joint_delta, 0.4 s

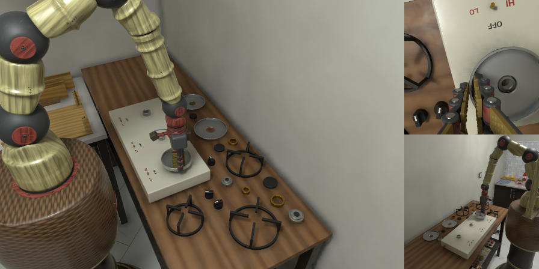R joints -12 18 39 109 -1 14 12, 448 91 121, 0 0 -100, -2 100 0, 7. Torso joints 410. Base. Camera 310 -748 1008, 20 73 -66, 96 -27 -1

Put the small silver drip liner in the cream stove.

R497512501490497498506493 B500500500
